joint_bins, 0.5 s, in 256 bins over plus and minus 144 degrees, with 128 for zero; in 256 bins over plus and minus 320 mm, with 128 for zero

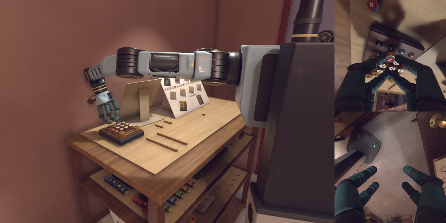R joints 122 59 -108 117 -69 99 -69, 381 -238 218, -12 -9 -99, 58 -81 0, 49, tips 19 -32 131, 19 32 131, -19 32 131, -19 -32 131. L joints 72 106 -92 57 -63 94 -57, 186 678 84, -3 -35 -94, 100 -9 0, 13, tips 19 15 130, 19 -14 130, -19 -7 131, -19 4 131. Torso joints 743. Base. Camera -598 250 418, 92 20 -33, 21 -98 0

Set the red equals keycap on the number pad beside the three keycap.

128 128 128 128 128 128 128 110 128 128 128 128 128 128 128 128 128 128 128 128 128 128 127 128 129 127 129 0 128 128 128 128 128 128 128 128 128 128 128 128 128 128 128 128
